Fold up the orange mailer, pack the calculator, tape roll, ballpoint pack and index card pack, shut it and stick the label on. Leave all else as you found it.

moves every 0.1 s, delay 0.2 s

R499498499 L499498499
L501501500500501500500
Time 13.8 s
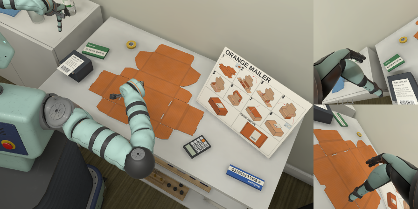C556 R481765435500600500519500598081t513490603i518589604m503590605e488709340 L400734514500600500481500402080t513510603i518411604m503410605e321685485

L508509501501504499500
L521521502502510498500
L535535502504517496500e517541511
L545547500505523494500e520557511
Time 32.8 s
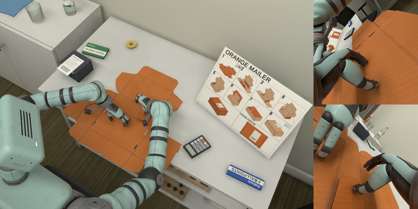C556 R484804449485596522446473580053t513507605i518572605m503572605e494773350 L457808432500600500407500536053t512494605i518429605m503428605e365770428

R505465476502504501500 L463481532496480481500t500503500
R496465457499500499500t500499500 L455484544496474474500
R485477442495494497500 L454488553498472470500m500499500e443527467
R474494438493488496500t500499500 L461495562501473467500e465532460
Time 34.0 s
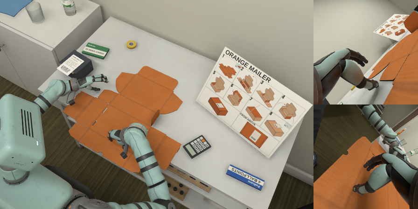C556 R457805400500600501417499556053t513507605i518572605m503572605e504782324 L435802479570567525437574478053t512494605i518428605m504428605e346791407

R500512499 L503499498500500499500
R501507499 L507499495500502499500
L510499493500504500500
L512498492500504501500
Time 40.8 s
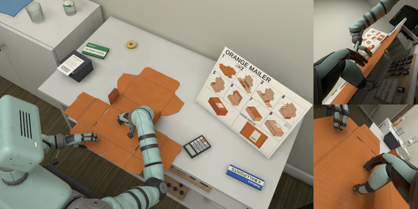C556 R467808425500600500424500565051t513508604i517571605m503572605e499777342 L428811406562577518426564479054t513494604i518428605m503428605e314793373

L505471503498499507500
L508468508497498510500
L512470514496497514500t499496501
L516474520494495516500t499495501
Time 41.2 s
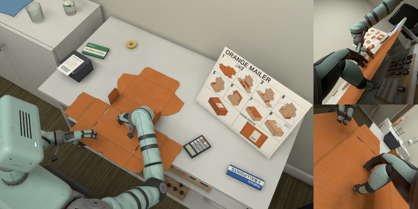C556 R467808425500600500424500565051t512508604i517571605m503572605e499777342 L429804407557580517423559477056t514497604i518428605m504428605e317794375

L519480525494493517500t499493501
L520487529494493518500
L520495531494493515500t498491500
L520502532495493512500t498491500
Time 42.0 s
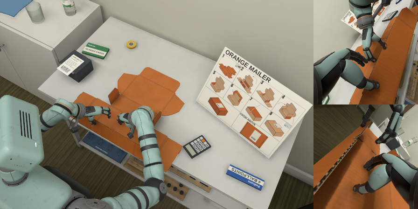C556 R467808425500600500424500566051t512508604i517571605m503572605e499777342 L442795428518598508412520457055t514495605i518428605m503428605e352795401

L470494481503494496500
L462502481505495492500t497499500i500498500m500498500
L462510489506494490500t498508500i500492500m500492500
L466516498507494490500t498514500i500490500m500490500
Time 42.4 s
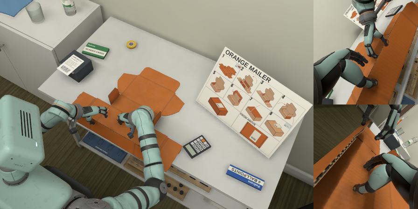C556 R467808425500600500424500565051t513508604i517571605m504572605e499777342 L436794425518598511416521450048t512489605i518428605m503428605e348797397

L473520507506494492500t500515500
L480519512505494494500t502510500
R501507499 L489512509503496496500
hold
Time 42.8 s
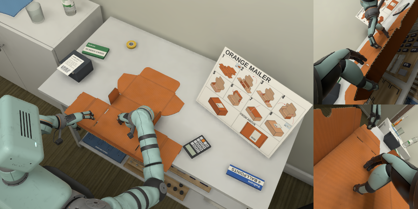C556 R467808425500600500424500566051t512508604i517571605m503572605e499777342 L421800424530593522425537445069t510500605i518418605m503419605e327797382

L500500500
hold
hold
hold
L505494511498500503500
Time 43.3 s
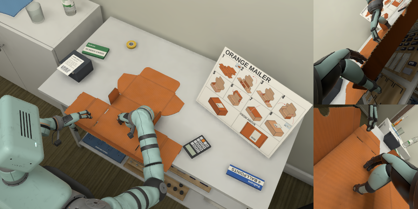C556 R467808425500600500424500565051t513508604i517571605m504572605e499777342 L419803427532591525428541444074t512505605i518418605m503418605e322796379

L510489522496500505500
L518486526494498508500
L526484524492496510500t500499499
L533486514491493510500
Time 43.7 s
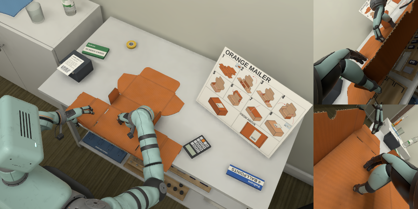C556 R467808425500600500424500565051t513508604i517571605m504572605e499777342 L421801433527594521426534442074t513505605i518418605m503417605e327796385

L536490504492491509500
L536495492493490507500
L532499483495489506500e547499495
L523505476497489504500t502499500e527498497
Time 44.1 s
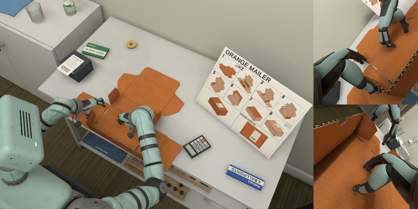C556 R467808425500600500424500565051t513507604i518571605m504572605e499777342 L435797438512599511430516431074t512505604i518417605m503417605e351796398

L514510473497490502500e511499499
L506511477498493501500e503500500
L501509483498496501500t502500501e499500502
L500505491e498499502
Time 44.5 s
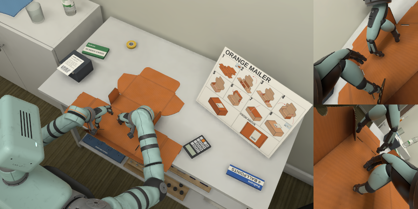C556 R467808425500600500424500565051t513508604i518571605m503572605e499777342 L444800427505600507441509420073t512503604i518417605m503417605e364796396

Lt501496500i500503500m500503500e500499502
L503500505500501501500t500495500i500502500m500502500
L507500510499503501500t500482500i500510501m500506500
L508499512499503500500t501469497i499520500m500512500
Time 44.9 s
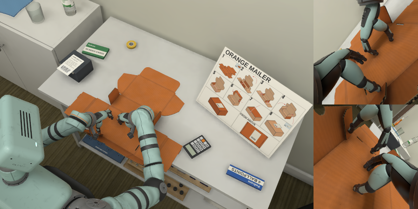C556 R467808425500600500424500565051t513508604i517571605m503572605e499777342 L444802424504600506442507419069t513501605i518419605m503419605e364796397

R501505498t500499500 L508499512499505500500t502470496i499521499m500513499
R503496495500501500500i500501500m500501500 L507498510499516502500t502473493i500521497m500515499
R508486491500504500500t500497500i500502500 L507498508498528503500t499518501i501492499m500499500
R516483484503514502500t500492500i500507500m500507501 L508497506498536502500m500495501
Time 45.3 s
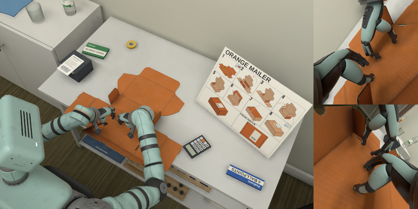C556 R467808425500600500424500566051t513508604i517572605m504572605e499777342 L447802429503600504435505424025t514472602i517439605m504431605e365794401

R525489476506525504500t500489500i500510500m500510501e511513458 L508497504498541502500i500485501
R534492469508533505500e506519445 L511498500499543501500
R539493464509537505500e501520438 L514500498499543500500
R541496456510535504500e495519432 L514503497499541500500
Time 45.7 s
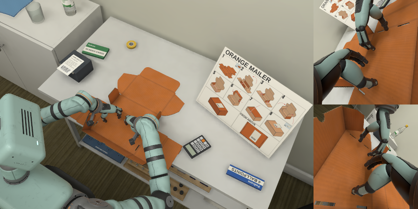C556 R476803418497600507445493583068t513499605i517580605m503579606e504779330 L451802432499600501405500470050t513491604i518429605m503428605e361785415

R539498450510531503500e486517429 L513505497499536499500
R529499446511528501500e474517429 L509508496499527499500
R516500445511526500500e462516432 L505510496500517499500
R499501449510520499500e452514441 L502509497500508500500
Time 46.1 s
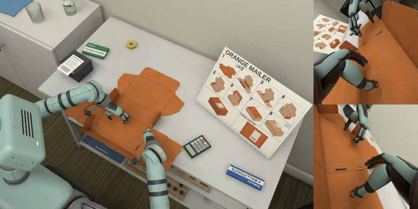C556 R493801398498597524493476597074t513496604i517582605m504582606e502787301 L458804431500600500404500527053t513494604i517428605m503428605e366777422

R484503461509514499500 L500507499500503500500
R469508491507508499500 L498507500
R463509519504503498500 L498507500
R482500527499500499500 L499506501
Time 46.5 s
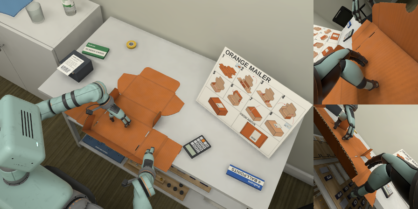C556 R491802380507592537518462591074t513496604i517582605m504582606e482793274 L459808430500600500408500538053t513494604i517428605m503428605e370777421

R506491524494500501500
R516486527491502503500
R513484532488504503500
R502485535487506503500
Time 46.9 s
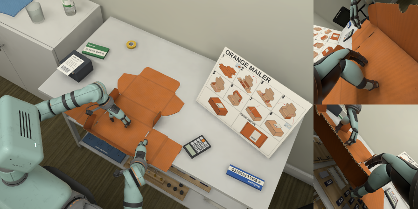C556 R487802391507594534520465592074t513496604i517582605m504582606e475799286 L459808430501600500408501538054t513494604i518428605m504428605e370777421

R490489536488508503500 Li500499500
R479494530490510503500e489495553 Lt500498501
R471499522492512502500e493494538 Lt499498501
R468504511494512501500e495496521 Li500499500
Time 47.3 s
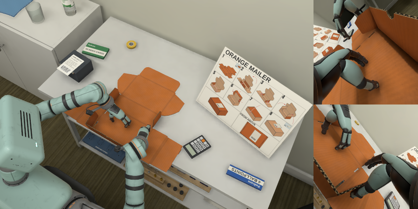C556 R486797406504599516530483594074t512495604i517582605m504582606e478799313 L459808430501600500408501538054t513495604i518428605m504428605e370778421

R469509502496510502500e496498509 L498506500m499499501
R476510496498507502500t502501501e500500501 Lt499498500i500498500
R484509494498504501500t503500501e503501498 Lm499499501
R492505495e503500498
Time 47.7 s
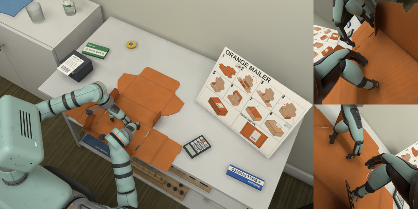C556 R473800409504600508546492589073t511496604i517582605m504582606e475798324 L459808430500600500408500538053t513494605i518428605m504428605e370777421

Lm500499501
hold
Rt502498499
R502500503t501499499i500499500m500499500 L499505500t499502500i500497500m500495501
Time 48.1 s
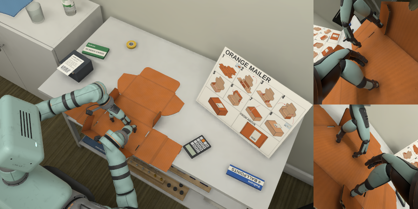C556 R470802407504600506548493588072t513497605i517582605m504582606e476798323 L459808430500600500408500538054t513494605i518427605m503428605e370777421

R510505514497498502500t500499500i500497501e514492511 L499502500t499508500i500492500m500488501
R517507523493496504500t499509502i500491501m500496500e522485522 L500497499t499515499i500488500m500481500
R518491519489496509500t500519502i500486501m500493500e517482530 L501493499500499500500t499517498m500478500
R515471509489496515500t500523501i500486501m500492500e513480532 L502490498t501508499m500486499
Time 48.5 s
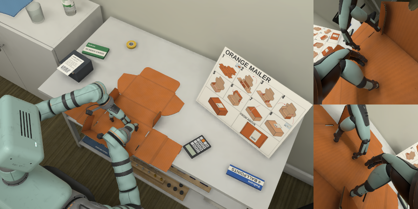C556 R473804411501600502546497589072t513496605i517581606m504582606e478796325 L459808430500600500407500538062t512497605i518422605m504425605e370777421

R515460503497501525500i500490500e515482520 L503492495500501500500t501501500m500500499
R520459504506508535500t500486498i500512499m500505500e514489508 L506496493500503500500m500506500
R525469512510514540500t500481498e507495505 L508499493500503500500
R526481521511516540500e502497504 L509500494500503500500
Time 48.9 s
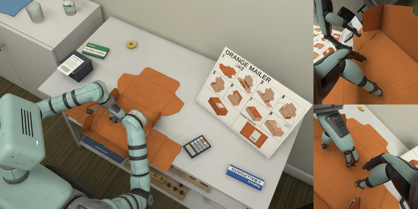C556 R479792416471596494542518589039t513518607i517566607m504574606e485789337 L460806429500600500408500539080t513509604i518414605m503409605e371776421

R527487525511517539500i500505499e506496500 L509500494500503500500m500502500
R527487525511519539500e503497501 L507500494500502500500
R527492523509520539500e502499501 L503503496
R525500522507519538500e499500502 L500507498500501500500
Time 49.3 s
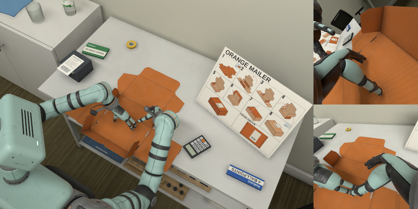C556 R491781428419554524547535581070t513498605i517581605m504581606e489786339 L465806426500600500410500543080t513508604i518414605m504414605e376776421

R520515521501519536500e498501500 L499510499
R513529518496517532500e496501500 L499509500
R506539510492512523500e495502500 L498508500
R500541502491506513500e501502496
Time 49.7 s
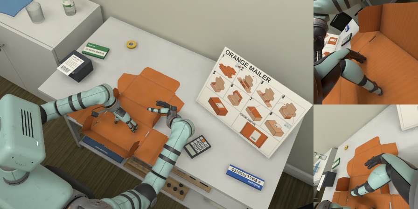C556 R499783437412510546543555571070t513498605i517581605m504581606e489786339 L465808426501600500410501544080t513508604i518414605m504414604e376776420

R495526495494503505500e502506490 L499507500m500500502
R492505489499501500500
R491490486505500496500
R490482486508500494500
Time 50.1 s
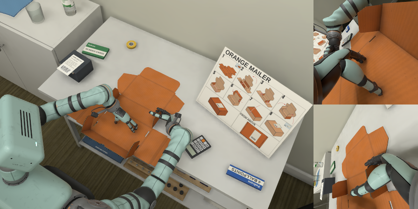C556 R499796437415499552538569562071t513498605i517581605m504581606e489787336 L465809426502600500410502544080t513508604i518414605m504414604e376777419

R488481484510500494500m498495500 Lt500499500m499499502
R486483482511500493500e492512479 Lm498499502
R485486479512500493500m497492501e493512475 Lt500498500
R483490477512499493500m497492501e489513474 Lm497499502
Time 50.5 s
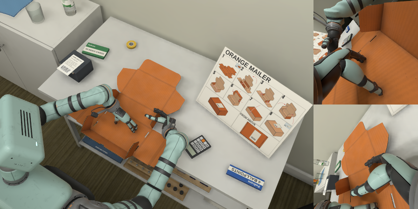C556 R494788430415500553545554571073t513498605i517581605m506586604e485793327 L465809426502600499410502544080t513508604i518414605m506414605e376777419

R483495475512499493500m496492501e490512471
R482499475511500494500m496492501e488511470 Lt500498501m496499502
R483504475509500495500
R484508477508499496500e484508474 Lm496500502
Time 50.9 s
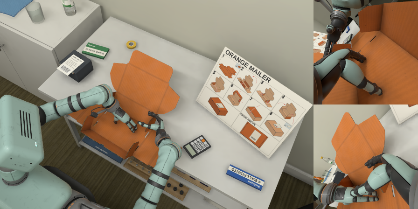C556 R487785420415500553550534580071t513498605i517581605m505581605e480799314 L465809426502600499410503544080t513508604i518414605m505414605e376777419

R486511481505499498500m496496500e492504475
R490512486502500499500m495498500e495503481 Lm496500502
Rm495500500e496502491 L500508502501499503500m496500501
R499505501m495504500
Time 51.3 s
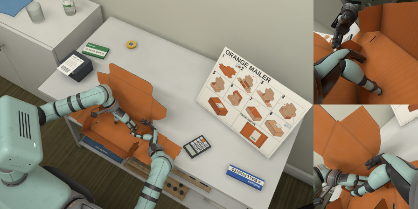C556 R482787412415500553551523583068t513498605i517581605m505575606e476801306 L465808426503600499410503544080t512507604i518414605m504414606e376777419

R500504502498499502500m494504500
Rm494506499
Rm493506499 Lt501499500m496500501
Rm493506499
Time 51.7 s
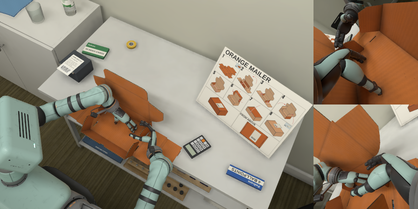C556 R481788411415500553551522583068t513498605i517581605m505576606e475801304 L465808426503600499410503544080t512507604i518414605m504414605e376777419

Rm492507499 L500506502t501502499i500498499m495497501
L499495501
Rm492507499 L496482499t501496501i500503500m498502500
R501505501m492508498 L488468490501496502500t500489501i500510501m502510499
Rm492509498 L479463479500494501500t500486501i500514501m503511499
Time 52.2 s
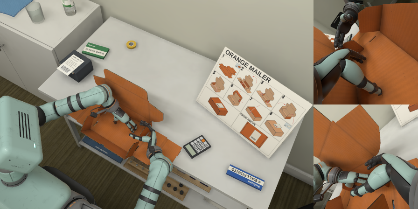C556 R481788411415500553551522583069t513498605i517581605m504577606e475801304 L464808426501600500410501544080t513508604i518413605m501411606e376777420

Rm491510498 L472466468499493500500i500507500m502510499e476501506
Rm491509498 L469471459499494500500t500497500i500504500m501505500e476502503
Rm491509498 L467480453499495501500t500498500i500503500m501505500e477503501
L467490450499496501500t500492500i500505500m501502500e479506498
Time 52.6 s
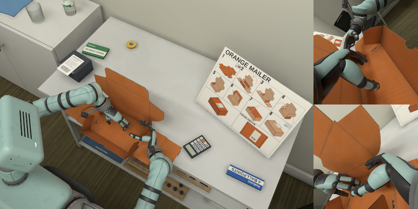C556 R481787411415500553551522583070t513498605i517581605m504579606e475801304 L456794417501600501407501537060t513496605i518425606m503422605e368775424

L469504452499497501500t501478498i499513500m500506500e480513491
Rm491508498 L473516457499497501500t500498500i500502500m500502500e480519483
Rm490508497 L482526471499496501500t500506500i500497500e481522477
L492530487499497501500t499512500e484520478
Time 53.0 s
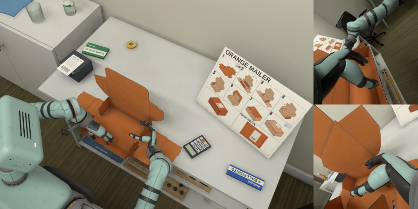C556 R481787411415500553551521583070t513498605i517581605m504580605e475801304 L440791394501600501405500530041t513484604i517433606m504428605e356781420

L503516503
L510498515500499500500i500499500
L513489519500499500500
L513489519500498500500
